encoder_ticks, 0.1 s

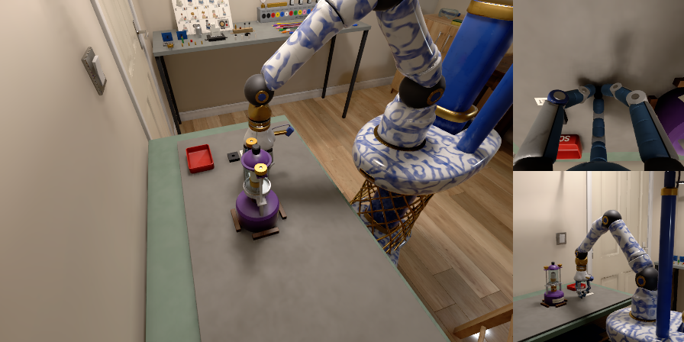R joints 14 35 -4 99 3 46 -64, 519 -144 38, 1 0 -100, 72 69 0, 13, tips 0 -14 147, 12 7 147, -14 8 146. Torso joints 530. Base. Camera 804 342 567, -35 -62 -70, -86 51 -2
2210,2441,2000,3180,2084,2568,1321,13,0,-14,147,12,7,147,-14,8,146,530,0,0,2048

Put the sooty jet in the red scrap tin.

2210,2441,2000,3180,2084,2568,1321,0,0,-10,147,8,4,147,-10,6,147,530,0,0,2048
